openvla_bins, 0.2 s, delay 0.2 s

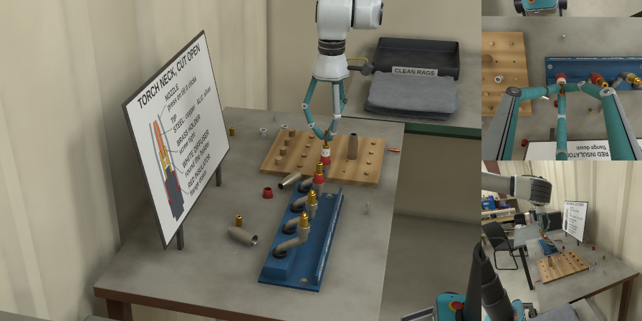R 201 -59 1495, 1 89 46, -72 32 -61, 5, tips 0 -8 199, 8 5 199, -8 4 199. Base. Camera 869, -2 -88 -48

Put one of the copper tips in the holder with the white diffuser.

128 131 129 128 128 128 0 128 128 128 128 128 128 128 128 128 128 128 128
